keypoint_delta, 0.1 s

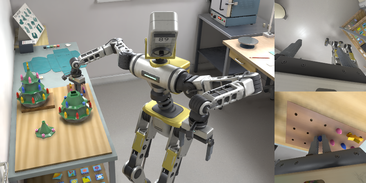R -388 1099 1837, 0 100 0, -76 0 65, 12. L 222 837 962, 0 100 0, -74 0 67, 110. Base. Camera 1942, 0 51 86, 100 0 0

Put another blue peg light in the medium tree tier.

R500498500491500508509500492
